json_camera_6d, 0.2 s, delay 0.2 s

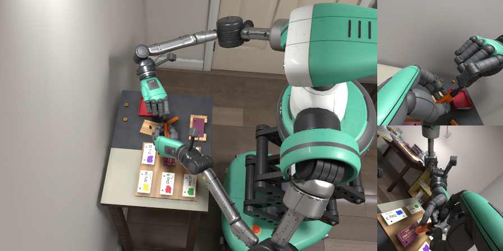R -87 -29 1339, 10 86 50, 37 43 -82, 11, tips 17 28 107, 17 66 108, 6 43 74, -10 40 65, -21 39 60. L -81 10 1357, -7 -52 85, 100 -4 6, 10, tips 16 -32 126, 24 -58 126, 5 -56 126, -10 -43 57, -21 -39 54. Base. Camera 1988, 4 -52 -85
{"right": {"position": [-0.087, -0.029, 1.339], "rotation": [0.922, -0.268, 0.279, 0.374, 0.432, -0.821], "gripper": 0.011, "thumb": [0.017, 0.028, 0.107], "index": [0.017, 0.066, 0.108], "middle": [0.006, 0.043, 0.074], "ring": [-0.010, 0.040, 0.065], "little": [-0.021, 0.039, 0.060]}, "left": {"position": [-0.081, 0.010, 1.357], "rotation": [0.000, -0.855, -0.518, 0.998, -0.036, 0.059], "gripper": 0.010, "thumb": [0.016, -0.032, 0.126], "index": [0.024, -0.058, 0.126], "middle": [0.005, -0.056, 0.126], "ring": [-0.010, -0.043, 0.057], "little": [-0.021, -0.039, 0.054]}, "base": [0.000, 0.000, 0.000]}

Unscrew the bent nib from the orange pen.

{"right": {"position": [-0.088, -0.031, 1.343], "rotation": [0.884, 0.147, -0.443, -0.455, 0.482, -0.749], "gripper": 0.011, "thumb": [0.017, 0.028, 0.107], "index": [0.017, 0.066, 0.108], "middle": [0.006, 0.044, 0.074], "ring": [-0.010, 0.040, 0.066], "little": [-0.021, 0.039, 0.060]}, "left": {"position": [-0.081, 0.009, 1.357], "rotation": [0.000, -0.856, -0.518, 0.998, -0.036, 0.060], "gripper": 0.000, "thumb": [0.017, -0.056, 0.117], "index": [0.021, -0.047, 0.122], "middle": [0.005, -0.044, 0.119], "ring": [-0.010, -0.042, 0.057], "little": [-0.021, -0.039, 0.054]}, "base": [0.000, 0.000, 0.000]}
